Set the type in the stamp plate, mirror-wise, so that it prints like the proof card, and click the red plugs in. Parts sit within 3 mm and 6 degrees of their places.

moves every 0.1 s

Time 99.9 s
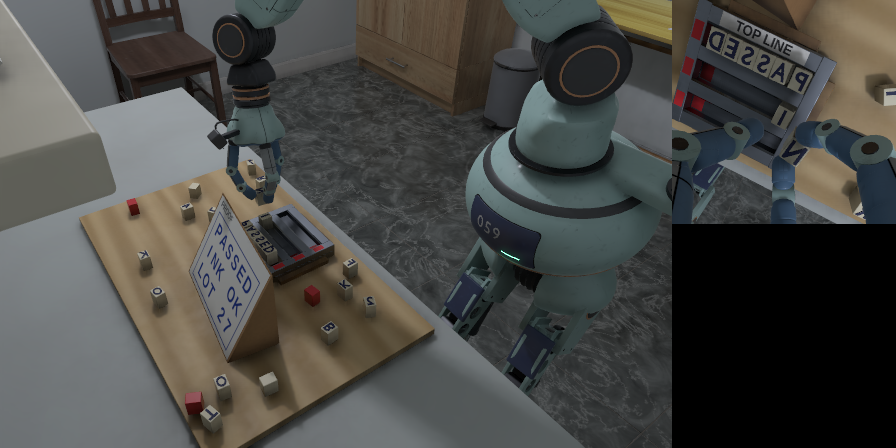C539 R472631437506597477450523584025t500475646i516509647m484509647e527507443

R512509477499493499500
R506515488499497499500
R502514495
R500509499
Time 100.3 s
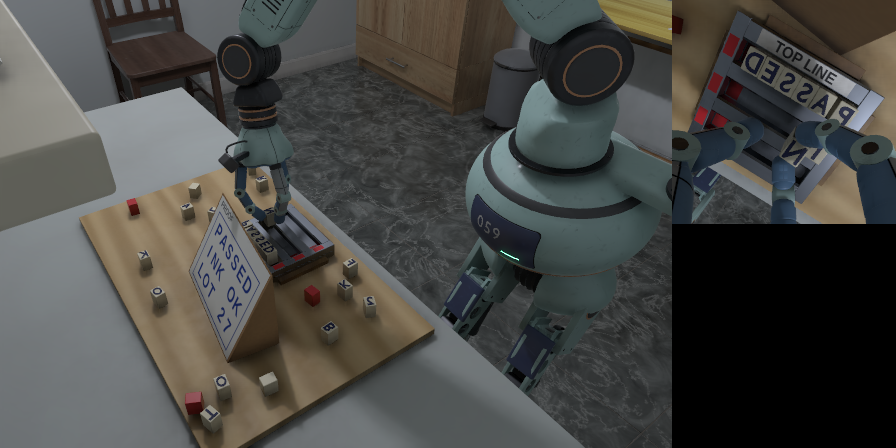C539 R476636430508597476445524580025t500475646i516509647m484509647e525508440

R500504500500500500500
hold
hold
hold
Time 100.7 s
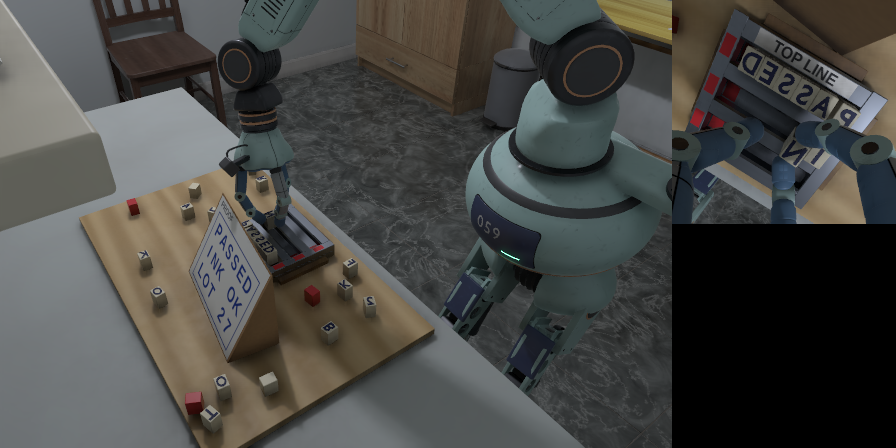C539 R476637430508597476445525580025t500475646i516509647m484509647e524509440

R499502501499499499500
R498504502
R499505502
R499505501
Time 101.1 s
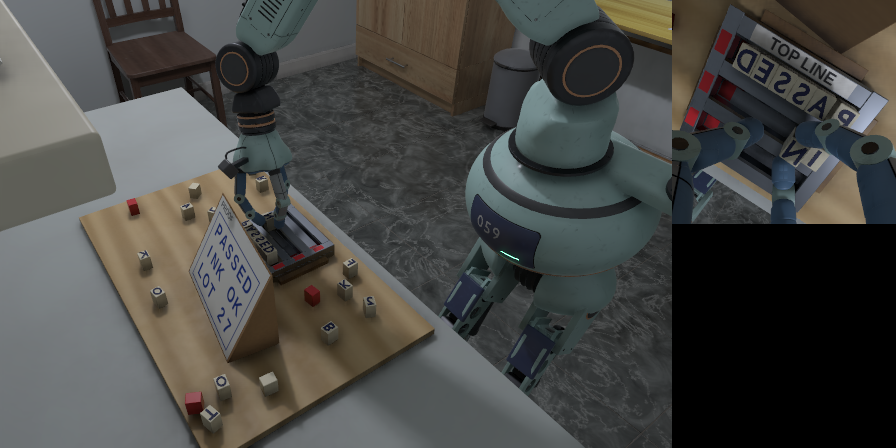C539 R475639431510596475445526579025t500475646i516509647m484509647e523511441

R499503501
R499502501
R499501502
R499501502
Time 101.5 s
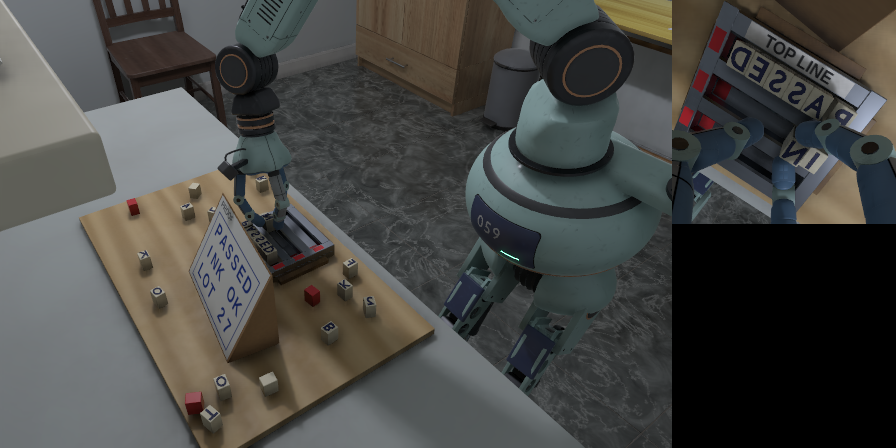C539 R475640431510596475445526579025t500475646i516509647m484509647e522511441

R500502501
R500502500
hold
R500501500
hold
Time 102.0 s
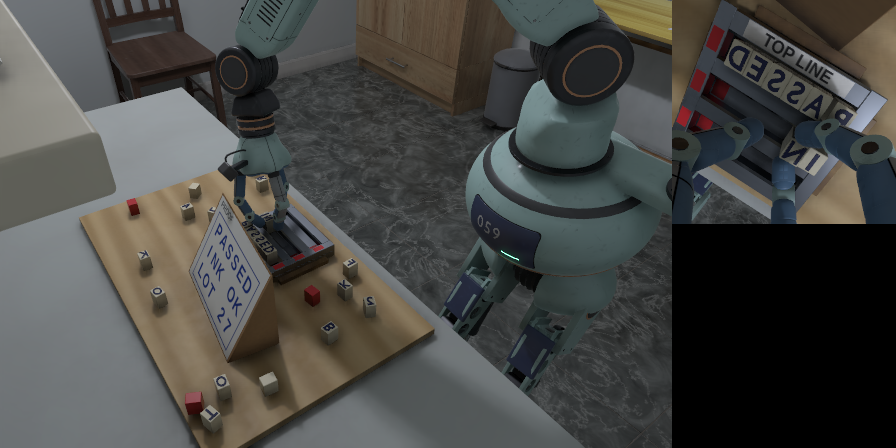C539 R475640431510596475445526579025t500475646i516509647m484509647e522512441

hold
hold
Ri503502499m497502499
hold
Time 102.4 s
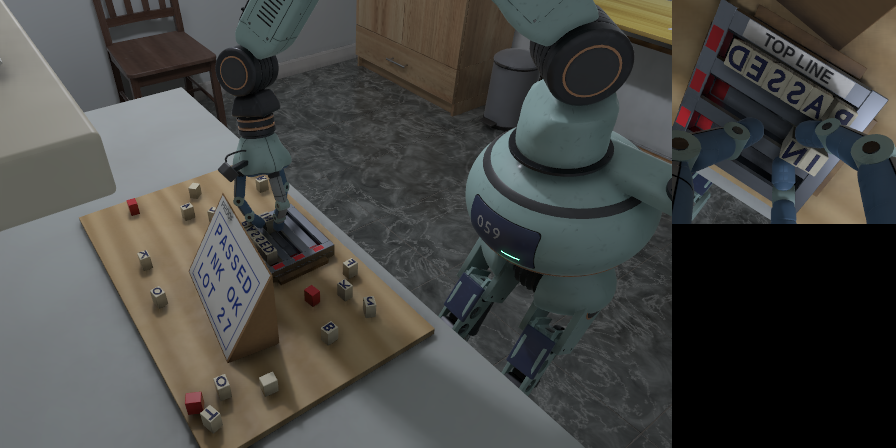C539 R475641431510596475445526579027t500475646i517509646m483509647e522512441

hold
Ri503502500m497502500
Ri505503501m496503501
Ri504502501
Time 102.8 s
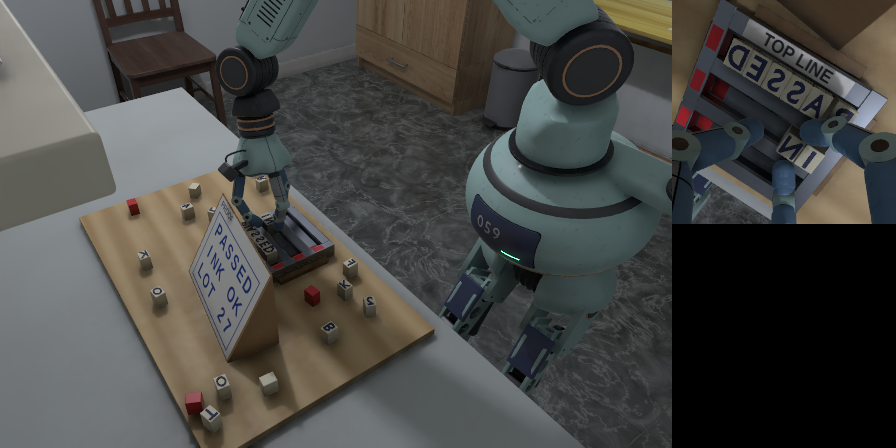C539 R475640431510596475445526579032t500475646i520511646m479512647e522512441

Ri506503501
Ri506504502
Ri507504502m499500500
hold
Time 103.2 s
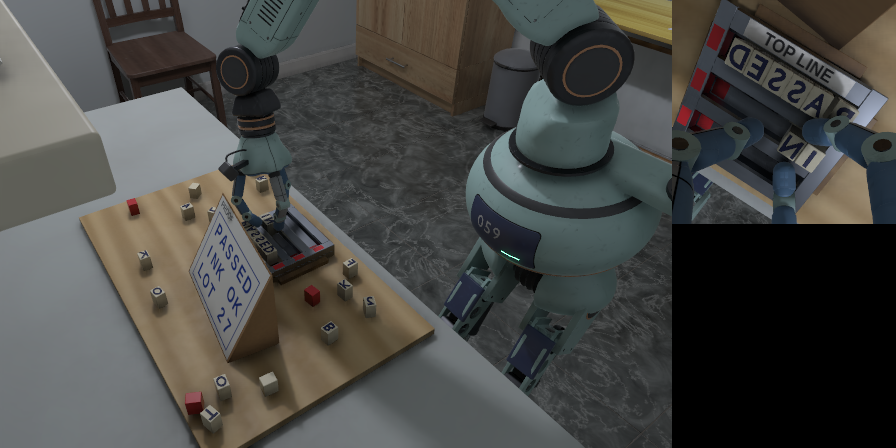C539 R475640431509596475445526579034t500475646i521512646m478513647e522512441

Ri507503502
Ri507503502
Ri501501500m500500499
R499499499i502501500
R499497499
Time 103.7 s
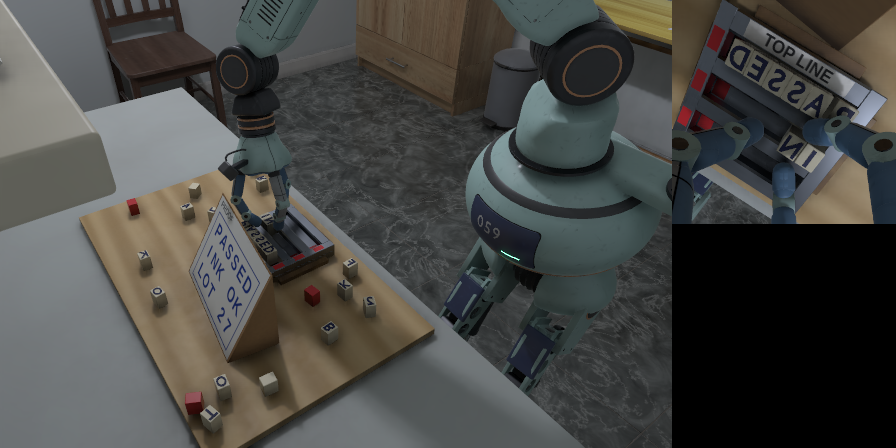C539 R475640431509596475445526579035t500474646i521513646m477513646e522511441

R500494500i503501501
R501491500500499500500
R503490496500494501500i501500500
R507491490500488502500i499500500
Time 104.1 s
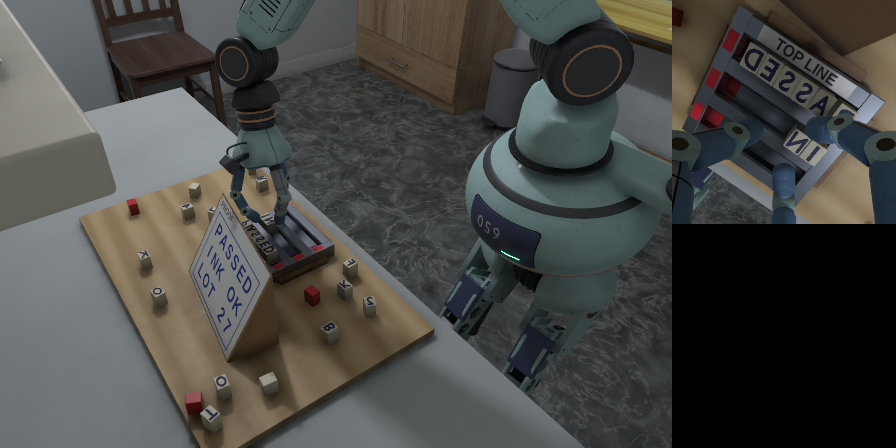C539 R476636430510597476439525576036t500474646i523513647m477513646e524509441

R514494484501480503500
R520498480502472505500
R524500475501465505500
R527501471501461505500
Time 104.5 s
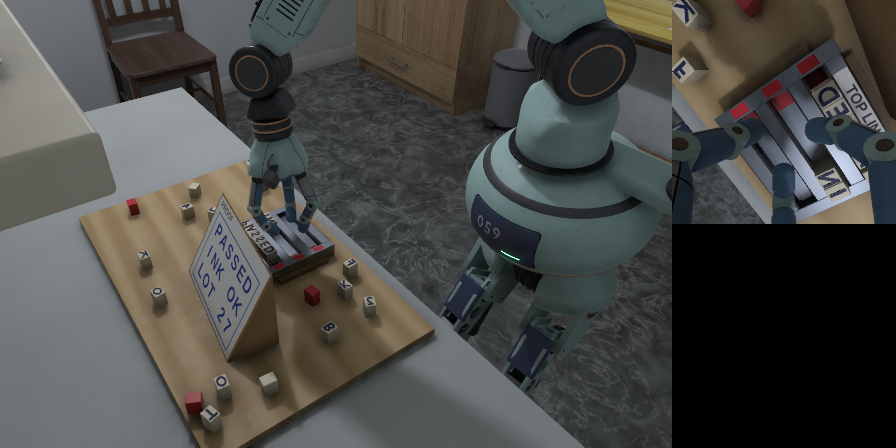C539 R485635421512598483411518541036t500474646i522513647m477513646e529505435

R528502470501459505500
R528503470501458504500
R528503471501459502500
R527503472501460501500
